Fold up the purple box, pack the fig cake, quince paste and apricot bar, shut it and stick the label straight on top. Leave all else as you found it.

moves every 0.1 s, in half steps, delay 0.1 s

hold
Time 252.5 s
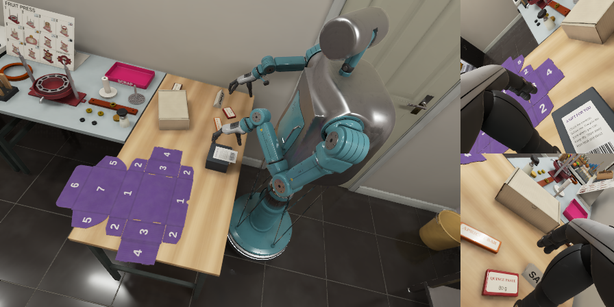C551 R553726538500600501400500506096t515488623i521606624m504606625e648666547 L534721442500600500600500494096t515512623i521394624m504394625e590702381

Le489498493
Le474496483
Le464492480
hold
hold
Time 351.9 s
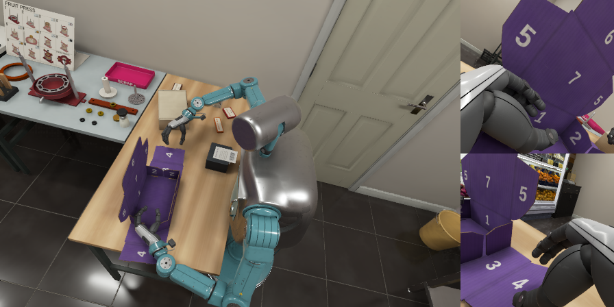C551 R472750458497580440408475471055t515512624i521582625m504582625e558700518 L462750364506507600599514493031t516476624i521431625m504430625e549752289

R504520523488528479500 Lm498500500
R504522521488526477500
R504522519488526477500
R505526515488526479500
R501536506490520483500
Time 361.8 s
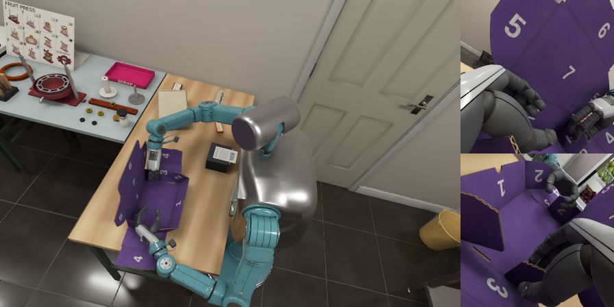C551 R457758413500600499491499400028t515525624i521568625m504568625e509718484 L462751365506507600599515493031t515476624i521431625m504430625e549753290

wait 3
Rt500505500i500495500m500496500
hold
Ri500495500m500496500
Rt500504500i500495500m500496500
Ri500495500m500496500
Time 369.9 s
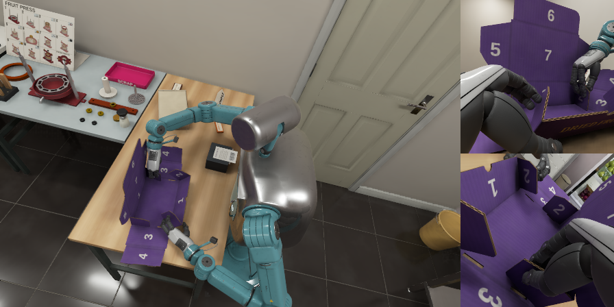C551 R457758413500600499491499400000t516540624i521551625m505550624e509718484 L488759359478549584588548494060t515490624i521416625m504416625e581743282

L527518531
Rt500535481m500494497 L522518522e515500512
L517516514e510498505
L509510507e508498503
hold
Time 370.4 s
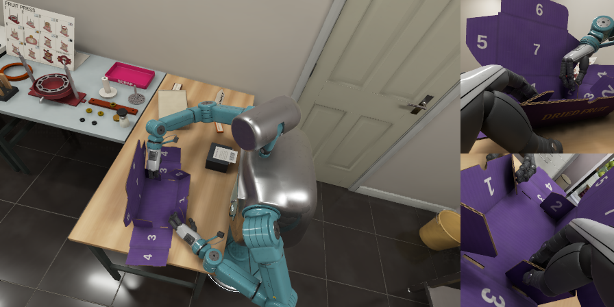C551 R457758413500600499491499400000t516540624i521551625m505551624e509718484 L494763365477549584588548496060t515490624i521416625m504416625e586743286

L494498497
L487492491
L478484482
L473480471
L474480463
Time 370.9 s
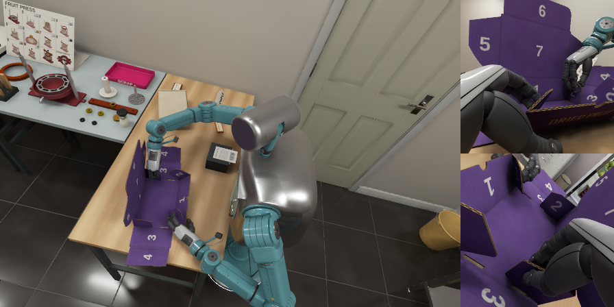C551 R457758413500600499491499400000t516540624i521551625m505551624e509717484 L491761362477549584588548495060t515490624i521416625m504416625e584743284

L480486460
L486492460
L492496461
L496496461
L500490464
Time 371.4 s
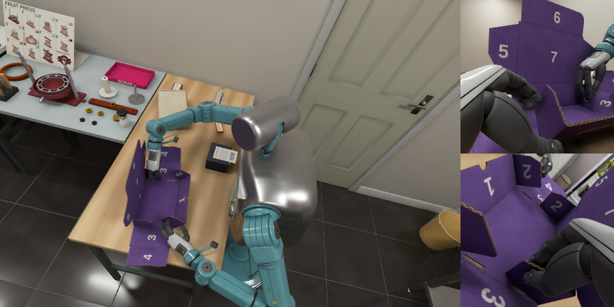C551 R457758413500600499491499400000t516540624i521551625m505551624e509718484 L487757352478549584588548495060t515490624i521416625m504416625e583740280

L497474474506502497500
L490458483513504491500
L477448494522508486500
L467446505528512483500
L464450514532514481500
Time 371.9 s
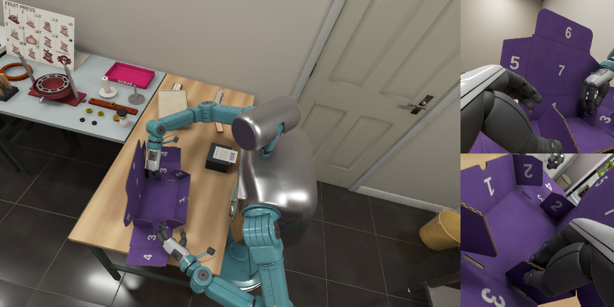C551 R457758413500600499491499400000t516540624i521551625m505551624e509717484 L485748347485541590591542497060t515490624i521416625m504416625e581738276

L465458523532514481500
L466476537532512483500
L469490549532512483500
L475498546526510487500
L485502533517506490500
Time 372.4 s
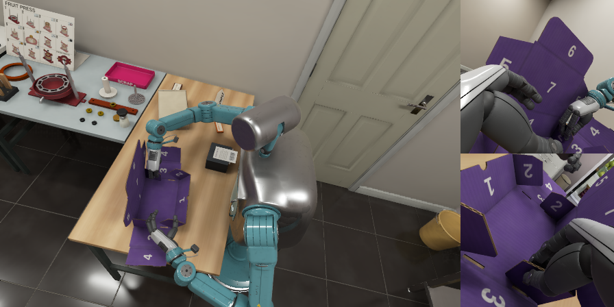C551 R457758413500600499491499400000t516540624i521551625m505551624e509717484 L477739356501514599596528495060t515490624i521416625m504416625e566744277

L492502517
L495502506502500498500
hold
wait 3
Rt501534481
L500500498
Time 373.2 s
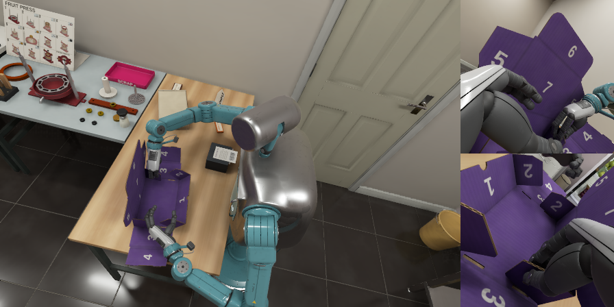C551 R457758413500600499491499400000t516540624i521551625m505551624e509717484 L476739359503509600597525495060t515490624i521416625m504416625e562747281

hold
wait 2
L500502500t500494500i500506500m500505500
L502504500t500488500i500511500m500511500
L506506501500498498500t500488500i500512500m500512500
L508508501498496498500t500499500i500501500m500501500e513496493
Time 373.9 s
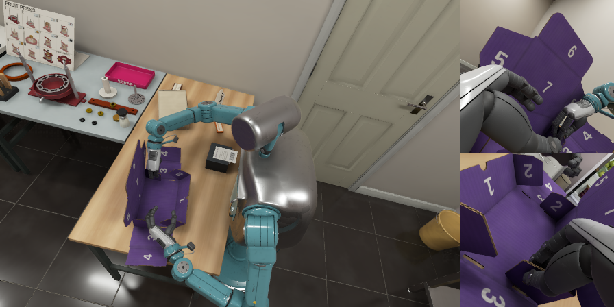C551 R457758413500600499491499400000t516540624i521551625m505551624e509717484 L476739359503509600597525495049t515485624i521421625m504421625e563747281

L510508501498496500500t501491498i500506499m500502499e515496495
L510508501500496500500t500499500i500502500m500502500e516498500
L512508503500496500500t500497500i500504500m500504500e520498504
L512508503498496500500t499499501i500502501m500504501e518498504
L508512501498496498500t500491498i500506499m500502499e515502506
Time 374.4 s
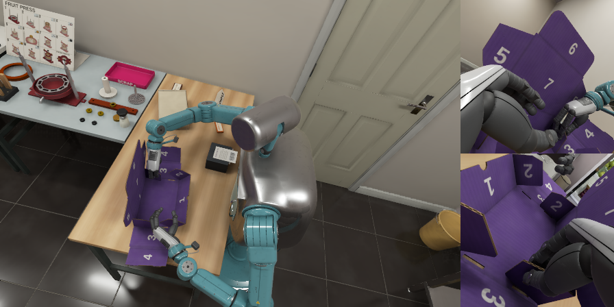C551 R457758413500600499491499400000t516540624i521551625m505551624e509718484 L479741360499509600597524498034t515478624i521429625m504428625e567746281

L502516500t502477494i499515496m500507498e511504509
L494518501500498500500t500501500i500499500m500501500e503508512
L486518501
L476516499i501492502
L470514499
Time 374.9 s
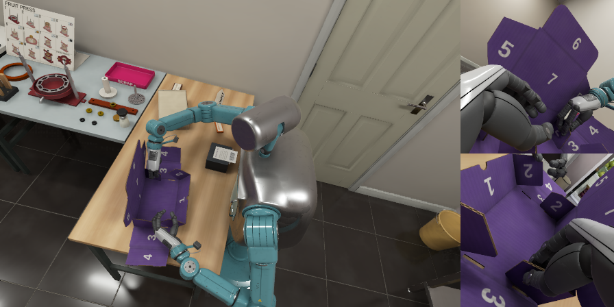C551 R457758413500600499491499400000t516540624i521551625m505551624e509718484 L479745360497510599597524501023t516470623i521433625m504432625e569748283

L466514500t497503500
L464516500t495503500
L462520500500500498500t493503500
L464524500t491504501
L470526501502500496500t490505501
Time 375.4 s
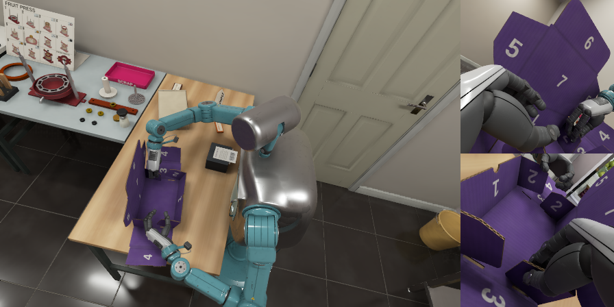C551 R457758413500600499491499400000t516540624i521551625m505551624e509718484 L470747360497510599597523501028t521473624i521431625m504431625e561750285

L474526501505500492500t489506500
L482520500505500492500t490505500
L490516501503502494500
Rt502534482i496471482 L494514499500500496500
hold
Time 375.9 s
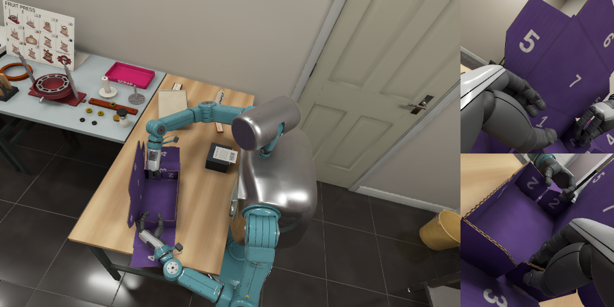C551 R457758413500600499491499400000t515540624i521551625m505552624e509718484 L464750360498507600598518500029t515476625i521431625m505431625e556752287

hold
hold
L502508500500498500500t494503499m498498501
L504502498500496504500
L512494499497494506500m498498501
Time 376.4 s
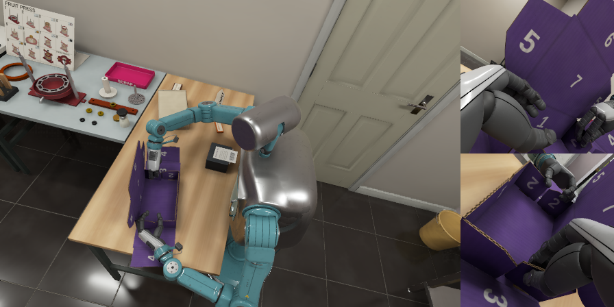C551 R457758413500600499491499400000t515539624i522550625m505552624e509718484 L464750360497508600598519501029t514475624i521431625m505431625e556752287

L522484500497492508500t496504500
L536478502497494508500
L544480503t498503500m501501499
L550484503498500502500t499502500
L552488503t499502500e544482485
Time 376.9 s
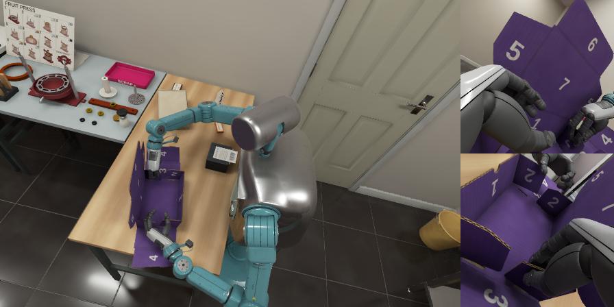C551 R457758413500600499491499400000t515539624i522550625m505552624e509718484 L472745360492510599597524505031t512477624i521431625m504430625e563750285

L548490503t499502500e543484490
L540494502e540490498
L530498501t500501500e532494503
Rt503534482i496472483 L520502502t502498500e523498506
Lt503497500e512500505
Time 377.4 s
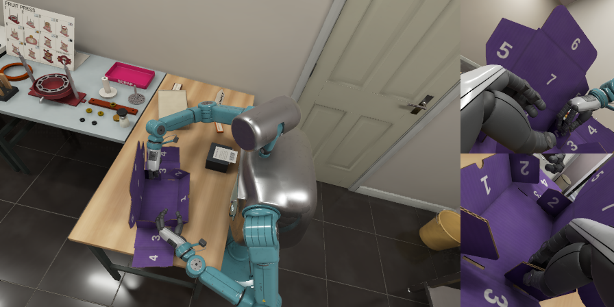C551 R457758413500600499491499400000t515539624i522550625m505552624e509718484 L483744360492511599597524505033t512479624i521431625m504431625e573746282

L502500500
hold
hold
hold
L496506500500498500500
L492510497
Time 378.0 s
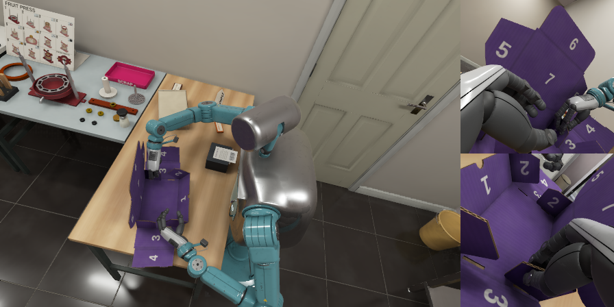C551 R457758413500600499491499400000t515539624i521550625m505552624e509718484 L484744360492510599597524505030t515476624i521431625m504431625e575746283

L486514497500498500500
L480514496
L472514497
L466514498
L462516500t497500500
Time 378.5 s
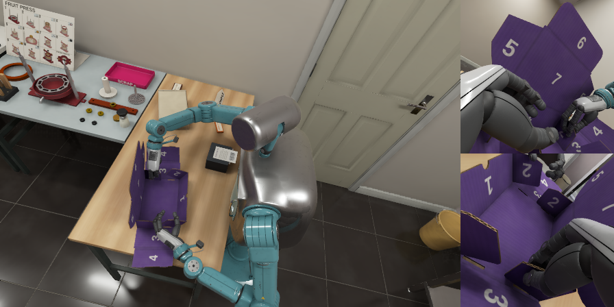C551 R457758413500600499491499400000t515539624i521550625m505552624e509718484 L479746360491510599597524506029t519475624i521431625m504431625e573748286

Rt504534482m500492496 L462518502500500498500t495501500
L466522502502500496500t493502500
L470524501505500494500t492503500
L476524499505500490500t491503500
L484524500503500490500t490505500
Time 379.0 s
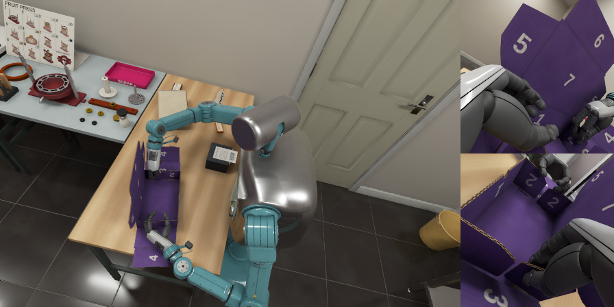C551 R457758413500600499491499400000t515539624i521550625m504552624e509718484 L470750359492508599598520507027t520473624i521431625m504431625e564751288

L492522501503500490500t490505500
L496522502503500490500t490505499
L496524502t489505499
L498524502501500494500
Lt488504500m498498501
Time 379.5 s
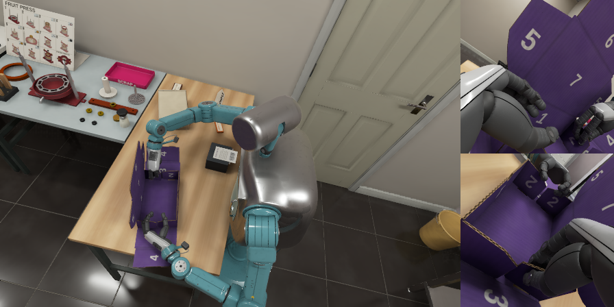C551 R457758413500600499491499400000t515539624i521550625m504552624e509718484 L468751360492506600599514507029t518475624i521431625m506432625e562751287

Lt487504500
L498524502m497498501
Lt486504499m496498501
hold
Rt502518493i498485493m500496498 Lt486503498
R500512500t500499500i500499500m500499500 L498528502t486503499
R498510500i500501500m500501500 Lt485503499m496498500
R498506500t500499500i500502500m500502500 L498530502t485503499
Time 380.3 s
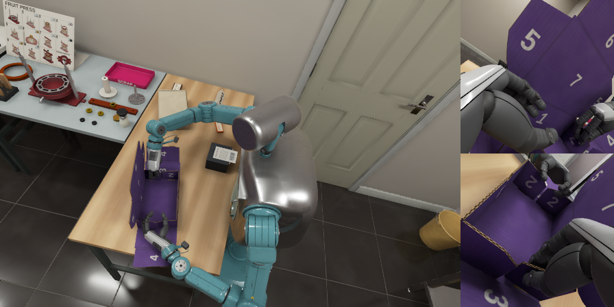C551 R457758413500600499491499400000t515538624i521551625m504552625e509718484 L468750360492506599599514507030t517476624i521431625m505431626e561750286

R496500500t500499500m500502500
R496494500t500498500i500503500m500503500 Lt485502498m496497500
R496482500500494500500t501492499i500511499m500508500
R496468500500486500500t501487500i500516500m500514501 Lt484502498
R496454504498482500500t500484500i500519500m500516500e484472498 Lm496497500
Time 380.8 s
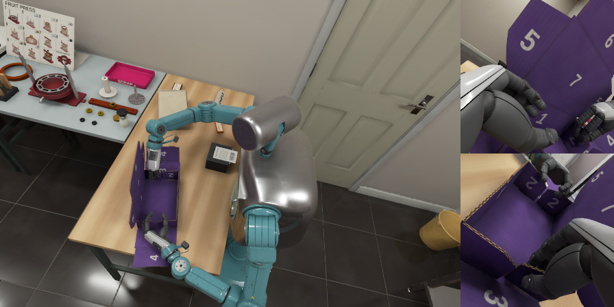C551 R458757413500600500493500400007t515534624i521556625m504557625e508717483 L468750360492507599599514507030t516476625i521431625m505431625e561750286

R495440510494480499500t500483500i500518500m500517500 L498532500
R497428524488484499500t500487500i500514500m500514500
R498418538480490498500 Lt484503498
R498422556472496497500
R496438572466498494500m500502500
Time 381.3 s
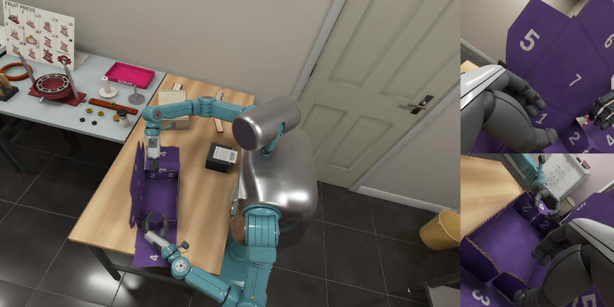C551 R458739417500600491507491401053t515513624i521581625m504580625e507710486 L469750360492506600599514507030t516476624i521431625m504431625e561750286

R497464588464500494500 Lt483503497
R495488602462500496500 Lt483503498
R493510604462500496500
R494526596462500496500e530518519 Lt483504498
R494542576464500496500e519522506 Lt483504498m496497501
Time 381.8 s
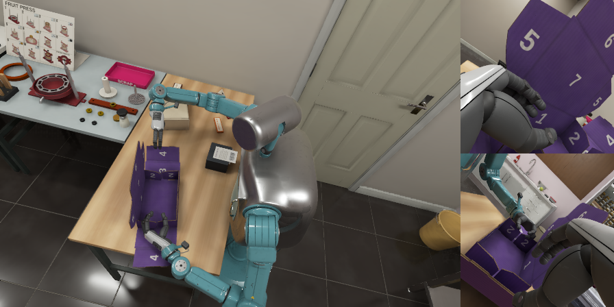C551 R458730439503591459507459409055t515511624i521582625m504582625e517713496 L469750360492507599599514507029t516475624i521431625m504431625e561750286

R494560554464500496500e509530491
R495570526468500497500
R498570504474500497500 Lt483504498
R499560490482498496500 Lt482504498
R497544488488500497500 Lm496498500
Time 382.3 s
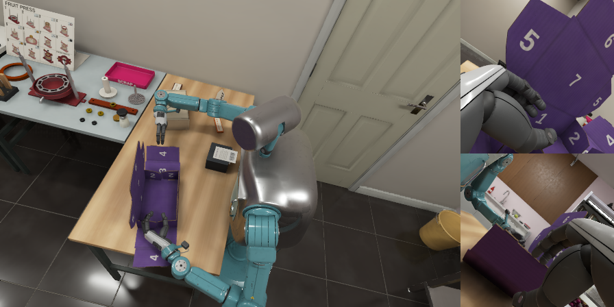C551 R458744451505574433506433426055t515511624i521582625m504582625e519720493 L469750360492507599599514507030t515475624i521431625m504430626e561750286

R497526490494500499500
hold
hold
Lt483504498
hold
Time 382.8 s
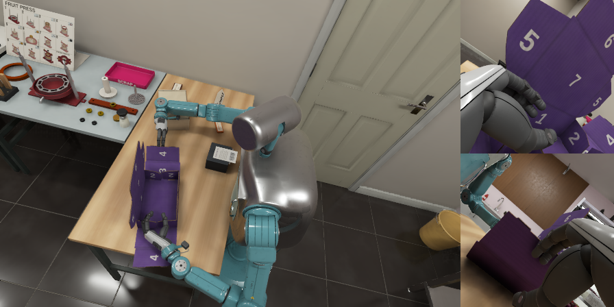C551 R459749449506570429506429430055t515511624i521582625m504582625e518724490 L469750360492506600599514507030t515476624i521431625m504431625e561750286

hold
hold
R494504499 Lm497498500
hold
R494504499
Lm497497501
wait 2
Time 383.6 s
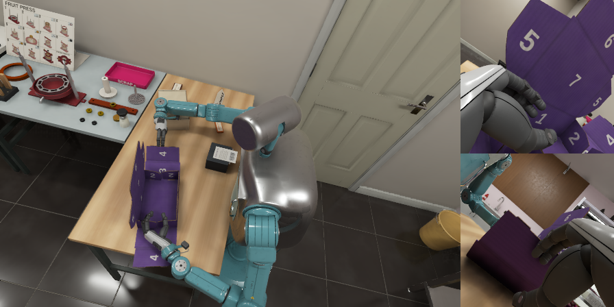C551 R458750449506570429506429430055t515511624i521582625m504582625e518723490 L468750360492506600599514507030t515476624i521431625m504431625e561750286

R497502492
R496500483
R497498472
R498496460
R499492454 Lm498498500
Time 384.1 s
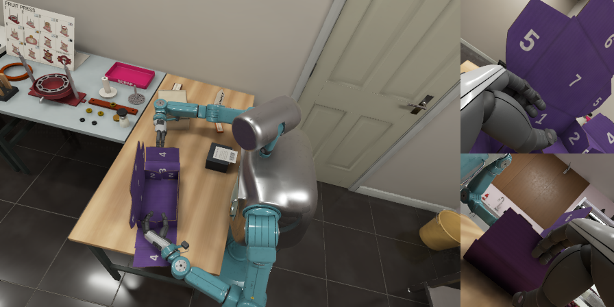C551 R458749444506571429506429430055t515511624i521582625m504582625e518724490 L468750360492506600599514507030t515476624i521431625m504431625e561750285

R497486451
R497484449
R497486449e500502498
R497492449
R495496451
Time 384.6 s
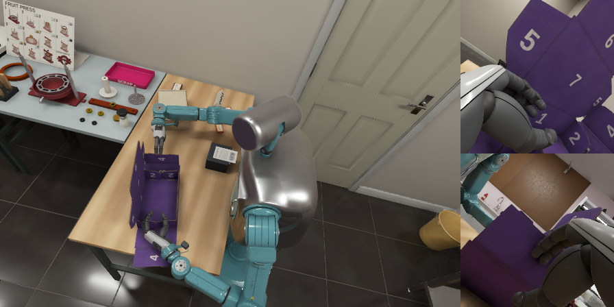C551 R459745431506571430506429430055t515511624i521582625m504582625e520727489 L468750360492506600599514507030t515476624i521431625m504431625e561750285

R495500451 Lm497497501
R495502451
R493508453502500498500
R492512457506500499500i499501500
R490514461508500501500
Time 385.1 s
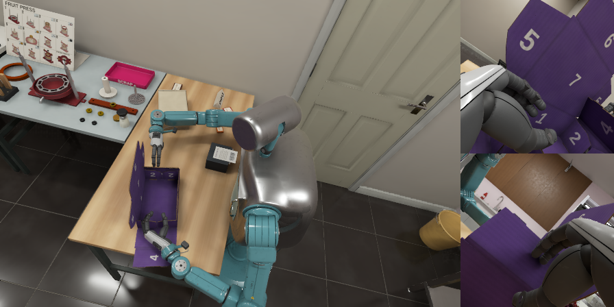C551 R458745419506571430506430429055t515511624i521581625m504582625e518729485 L468750360493506600599514507030t515476624i521431625m504430626e561750285

R490518463510500501500
R491524469516500502500
R491530475522500502500 Lm497499500
R488532481528500501500i501500500
R488532483532502501500m500501501e482478500
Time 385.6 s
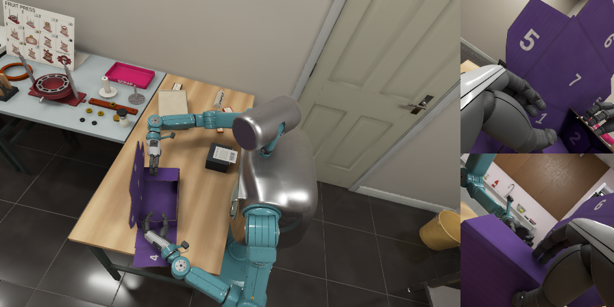C551 R457750412505580441507441420056t515511624i521582625m504582625e515728482 L468750360492507600599514507030t515476624i521431625m504430626e561750285

R494526485534502504500t499502500
R497520488535502508500 Lm497499499
R499514488533502515500
R499512490526500519500t500503500m500499500
R499510492518500518500t500504500i499499500
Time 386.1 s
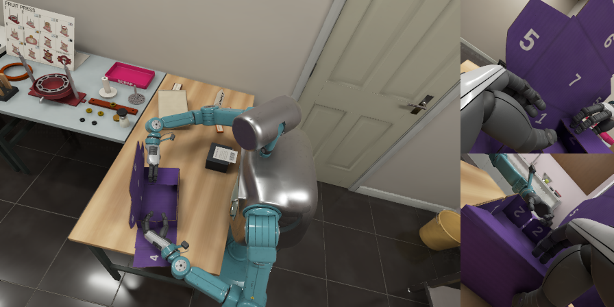C551 R456755410496594467509467406058t515510624i521582625m504583626e512723483 L469750360493506600599514507030t515476624i521431625m504431625e561750286

R498506496513502513500t500504501m500499500
R498506498 Lm496498501
Rt499505501
hold
Rt500504499i500497500m500498499
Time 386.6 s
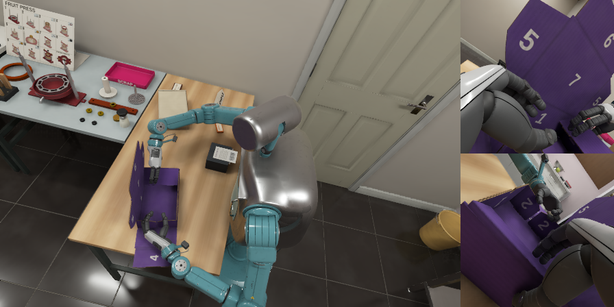C551 R456756410489596474511475404056t515511625i521582625m504582626e512722485 L469750360492506600599514507030t515476624i521431625m504430625e561750285

Rt501506499i500495500m500497499
R496502496504500500500
R496500496510500501500t501507500i500495500m500498500
R497494494520502504500 Lm497499501
R497490492529504507500m500499500
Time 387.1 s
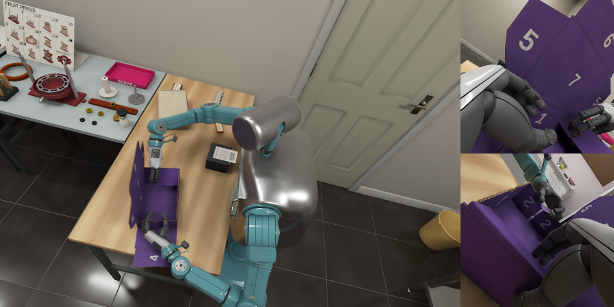C551 R456756409488597479511480403053t515512625i521580625m504579625e512721485 L469750360492506600599514507031t515476624i521431625m504430625e561750286

R497488490535506508500t500507499
R499492490538508506500t500505499i500498500
R499494492540508506500t500503499i500499500m500501500 Lm497500500
R497496492540508506500t500502500i500501500 Lm497500499
R497500494540508504500t500502500
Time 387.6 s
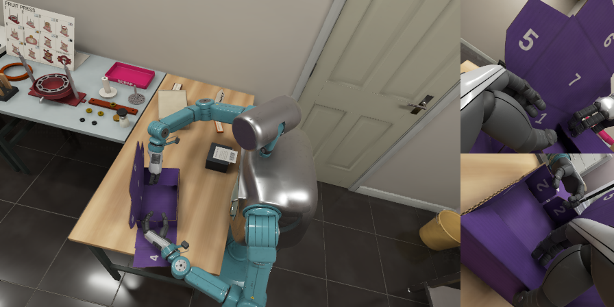C551 R456753409481597512505513401053t515511624i521580625m504579625e505713482 L468750360492506600599514507031t515476624i521431625m504430626e561750286

R497502494540506504500t500502500 Lt483503498
R496506496540508504500e468468458
R496508498540508506500t500502500
R496510500540508504500t500501500 Lt483502497
R496512500540508504500
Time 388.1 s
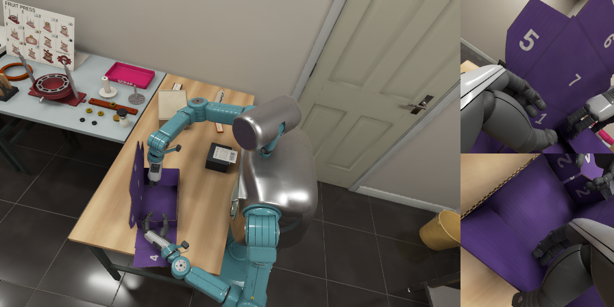C551 R456753409478586546497546411055t515511624i521582625m504580625e497706472 L468750360492506600599514507031t515476625i521431625m504431625e561750286

R494514499536508504500m500501500
R494514501532506501500
R494514501528506501500i500499500 L498534500
R494514499524504503500t500501500m500501500 Lm498499500
R494512497522504502500
